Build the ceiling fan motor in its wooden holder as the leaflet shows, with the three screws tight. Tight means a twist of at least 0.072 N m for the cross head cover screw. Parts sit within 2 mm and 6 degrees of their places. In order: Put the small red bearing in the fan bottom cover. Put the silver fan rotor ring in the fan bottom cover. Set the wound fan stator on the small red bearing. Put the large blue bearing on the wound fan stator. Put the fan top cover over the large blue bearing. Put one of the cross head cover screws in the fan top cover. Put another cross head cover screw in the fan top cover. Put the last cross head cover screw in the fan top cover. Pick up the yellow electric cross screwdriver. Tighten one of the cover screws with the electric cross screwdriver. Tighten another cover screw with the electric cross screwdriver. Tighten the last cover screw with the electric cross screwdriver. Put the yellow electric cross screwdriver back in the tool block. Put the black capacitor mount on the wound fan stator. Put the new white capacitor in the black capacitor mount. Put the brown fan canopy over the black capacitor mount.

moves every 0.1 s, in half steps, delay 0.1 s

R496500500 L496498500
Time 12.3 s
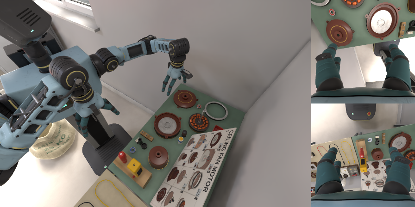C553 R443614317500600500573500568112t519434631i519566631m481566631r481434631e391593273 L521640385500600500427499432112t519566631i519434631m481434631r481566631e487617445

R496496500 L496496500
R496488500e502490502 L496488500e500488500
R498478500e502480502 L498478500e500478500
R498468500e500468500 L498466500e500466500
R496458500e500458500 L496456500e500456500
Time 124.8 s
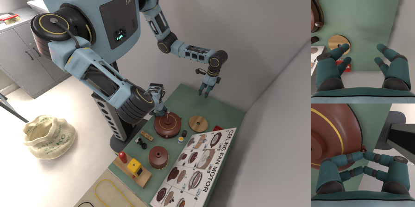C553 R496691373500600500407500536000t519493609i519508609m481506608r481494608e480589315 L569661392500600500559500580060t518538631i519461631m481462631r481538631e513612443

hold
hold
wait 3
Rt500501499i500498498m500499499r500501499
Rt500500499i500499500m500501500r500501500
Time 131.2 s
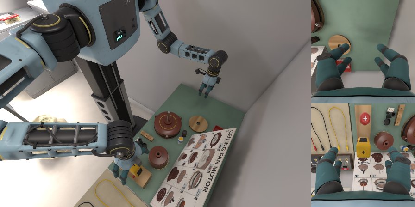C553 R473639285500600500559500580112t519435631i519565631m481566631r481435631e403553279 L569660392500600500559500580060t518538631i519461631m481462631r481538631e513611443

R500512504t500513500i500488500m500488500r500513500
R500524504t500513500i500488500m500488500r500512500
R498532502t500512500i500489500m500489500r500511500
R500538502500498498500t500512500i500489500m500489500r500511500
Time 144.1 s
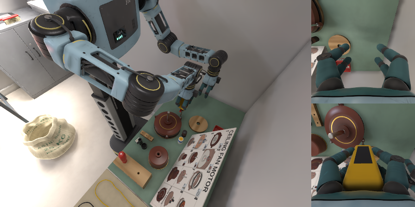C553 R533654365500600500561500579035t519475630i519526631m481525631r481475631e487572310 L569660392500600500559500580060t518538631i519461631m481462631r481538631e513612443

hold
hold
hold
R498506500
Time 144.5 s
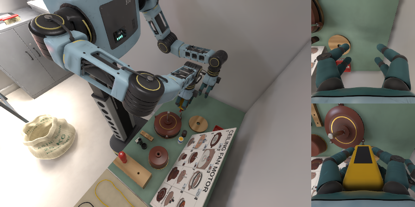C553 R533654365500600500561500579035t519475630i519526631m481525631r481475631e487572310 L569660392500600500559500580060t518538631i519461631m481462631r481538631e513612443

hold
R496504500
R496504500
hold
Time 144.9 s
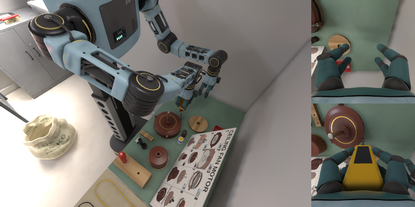C553 R533655365500600500561500579035t519475630i519526631m481525631r481475631e487572311 L569660392500600500559500580060t518538631i519461631m481462631r481538631e513612443

hold
hold
hold
hold
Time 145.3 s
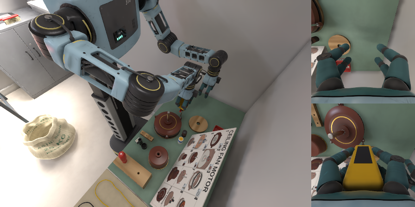C553 R533655365500600500561500579035t519475630i519526631m481525631r481475631e487572310 L569660392500600500559500580060t518538631i519461631m481462631r481538631e513612443

hold
R498504500
hold
hold
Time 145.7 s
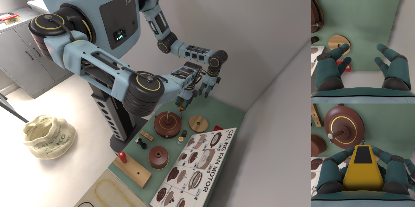C553 R533655365500600500561500579035t519475630i519526631m481525631r481475631e487572311 L569660392500600500559500580060t518538631i519461631m481462631r481538631e513612443

hold
R496504500
hold
R496504500500502500500
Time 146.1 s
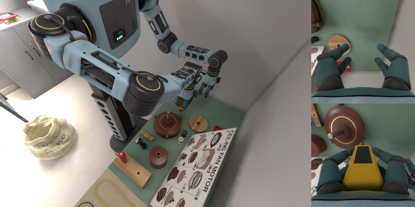C553 R533655365500600500561500579035t519475630i519526631m481525631r481475631e487572311 L569660392500600500559500580060t518538631i519461631m481462631r481538631e513612443

hold
hold
R498504500
hold
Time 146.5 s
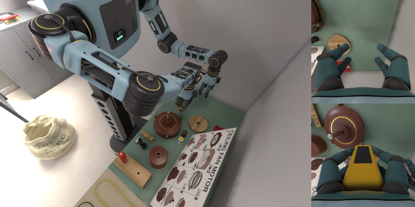C553 R533655365500600499562500579035t519475630i519526631m481525631r481475631e487572311 L569660392500600500559500580060t518538631i519461631m481462631r481538631e513612443

hold
hold
hold
hold
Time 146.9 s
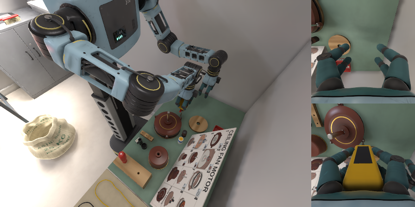C553 R533655365500600499562501579035t519475630i519526631m481525631r481475631e487572311 L569660392500600500559500580060t518538631i519461631m481462631r481538631e513612443

R498498500
hold
hold
hold
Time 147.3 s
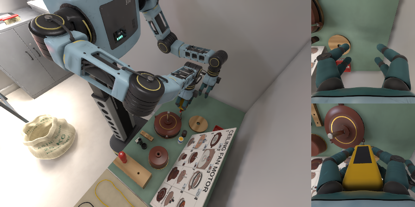C553 R533655365500600500561501579035t519474630i519525630m481525631r481476630e487572311 L569661392500600500559500580060t518538631i519461631m481462631r481538631e513612443

hold
hold
R498498500500496500500
R498496500500488500500
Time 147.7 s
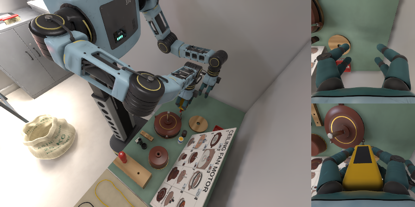C553 R533655365500600500561501579035t519474630i519525630m481525631r481476631e487572311 L569660392500600500559500580060t518538631i519461631m481462631r481538631e513612443

R498488500500488500500
R496476502
R488464502
R472456503
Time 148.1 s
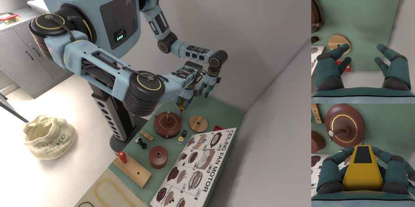C553 R533653365500600500556501583035t519474630i519526631m481525631r481475631e487571310 L569661392500600500559500580060t518538631i519461631m481462631r481538631e513612443

R438454505500502500500
R404458510
R376470513500504500500e473484455
R362484515500504500500e473492461
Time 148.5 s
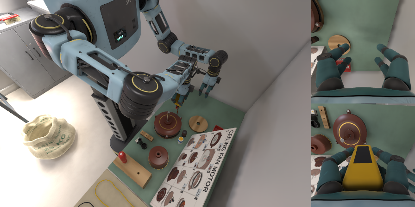C553 R525646366500600500556500583035t519474630i519526631m481525631r481475631e485568305 L570661392499600500559500580060t518538631i519461631m481462631r481538631e513612443

R364506513500504500500e473508471
R376524513500504502500e478522483
R412536510e484528492
R448538507500502502500e490526500
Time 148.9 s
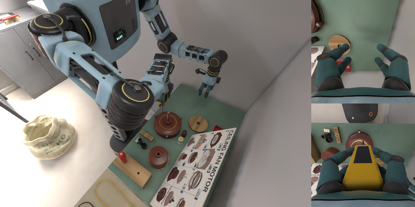C553 R502646368501600500558500581035t519474630i519526631m481525631r481475631e480568299 L569660392500600500559500580060t518538631i519461631m481462631r481538631e513612443

R476526503500502502500e496514502
hold
R496502502
hold
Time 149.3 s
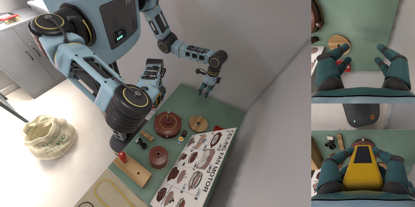C553 R495652369500600499559500580035t519474630i519526630m481525631r481475631e479572299 L569661392500600500559500580060t518538631i519461631m481462631r481538631e513612443

hold
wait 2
R498498500
R496502500
R496506500
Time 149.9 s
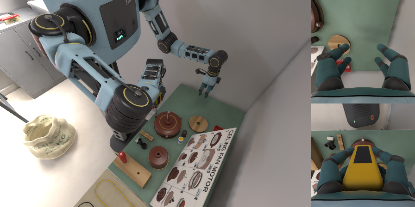C553 R495652369500600500559500580035t519474630i519526631m481525631r481475631e479572299 L569661392500600500559500580060t518538631i519461631m481462631r481538631e513612443

R496506502
R498506502
R498506500
R498504500
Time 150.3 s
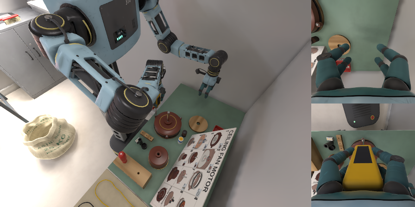C553 R495653369500600500559500581035t519474630i519526630m481525631r481475631e479572300 L569660392500600500559500580060t518538631i519461631m481462631r481538631e513612443

R498502500
hold
R498498500
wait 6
R498500500
R498502500
hold
R498504500
hold
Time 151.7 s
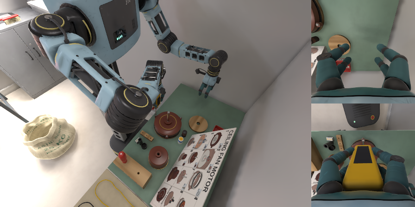C553 R495654369500600500559500580035t519474630i519526630m481525631r481475631e479573300 L569660392500600500559500580060t518538631i519461631m481462631r481538631e513612443

hold
hold
hold
hold
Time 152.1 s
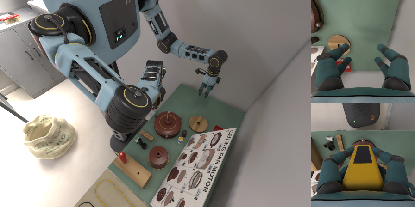C553 R495654369500600500559500581035t519474630i519526630m481525631r481475631e479573300 L569661392500600500559500580060t518538631i519461631m481462631r481538631e513612443

hold
hold
hold
Rt499526491i501460479m501460478r501539479
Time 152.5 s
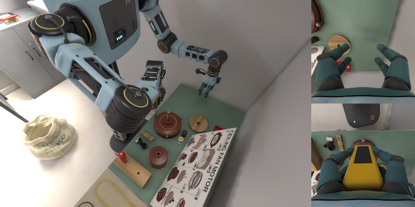C553 R495654369500600500559500581035t519474630i519526630m481525631r481475631e479573300 L569660392500600500559500580060t518538631i519461631m481462631r481538631e513612443

R498504500i501460479m501460478r501539479
Ri501460479m501460478r501539479
Ri501460479m501460478r501539479
Ri501460479m501460478r501539479
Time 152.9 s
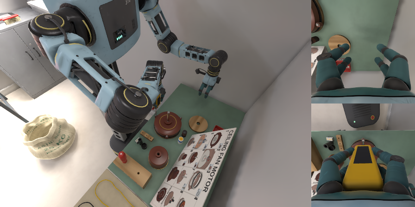C553 R495654369500600500559500581035t519474630i519525630m481525631r481475631e479573300 L569660392500600500559500580060t518538631i519461631m481462631r481538631e513612443

Ri501460479m501460478r501539479
R498504500500502500500i501460479m501460478r501539479
Ri501460479m501460478r501539479
Ri501460479m501460478r501539479
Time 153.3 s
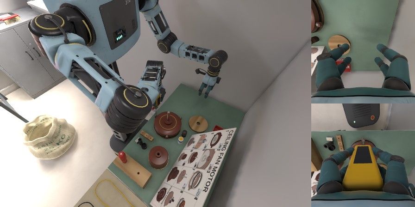C553 R495654369500600500560500580035t519474630i519525630m481525631r481475630e479573300 L569660392500600500559500580060t518538631i519461631m481462631r481538631e513612443

Ri501460479m501460478r501539479
Ri501460479m501460478r501539479
hold
hold
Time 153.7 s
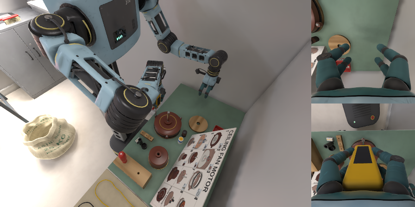C553 R495654369500600500560500580035t519474630i519525630m481525631r481475631e479573300 L569660392500600500559500580060t518538631i519461631m481462631r481538631e513612443

hold
hold
R498504502
hold
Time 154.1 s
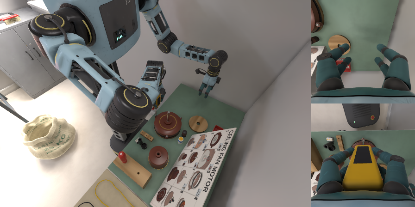C553 R495654369500600500560500580035t519474630i519525630m481525631r481475631e479573300 L569660392500600500559500580060t518538631i519461631m481462631r481538631e513612443

hold
R498504500
hold
hold
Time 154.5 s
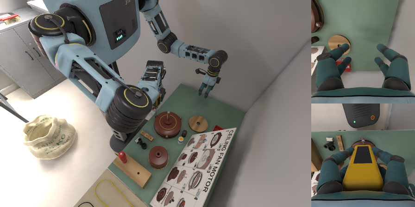C553 R495654369500600499560501580035t519474630i519525630m481525631r481475630e479573300 L569660392500600500559500580060t518538631i519461631m481462631r481538631e513612443

hold
R498504500502502498500
hold
hold
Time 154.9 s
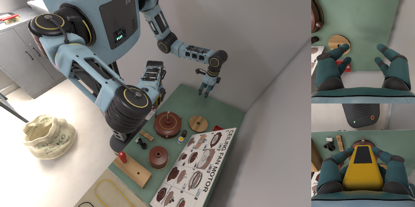C553 R495654369500600500560500580035t519474630i519525630m481525631r481475631e479573300 L569660392500600500559500580060t518538631i519461631m481462631r481538631e513612443

hold
R498504502500500500500
hold
hold
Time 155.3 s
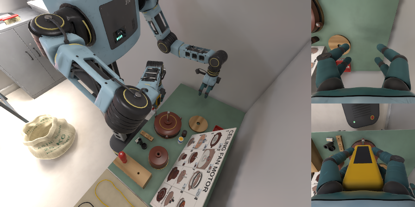C553 R495654369500600500561500580035t519474630i519525630m481525631r481475630e479573299 L569660392500600500559500580060t518538631i519461631m481462631r481538631e513612443

hold
hold
hold
hold
